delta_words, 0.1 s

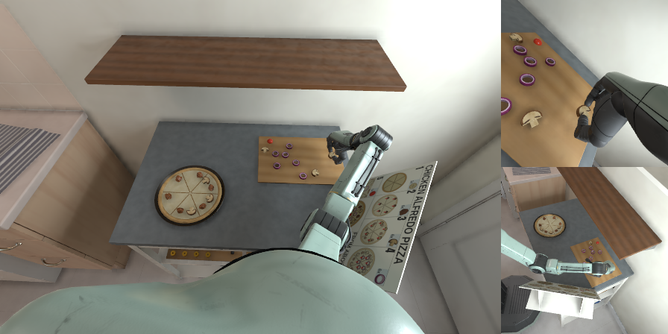R 347 724 592, 0 100 1, -15 -1 99, 12, tips 22 34 129, 23 77 130, 8 53 81, -13 50 71. Base. Head 26 54. Camera 772, 0 81 59, 100 0 0

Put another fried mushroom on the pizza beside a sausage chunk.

R left 21 up 7 near 2 tipnear 1 cw 2 close 3t500501499i500497499m500500500r500500500 B500500500
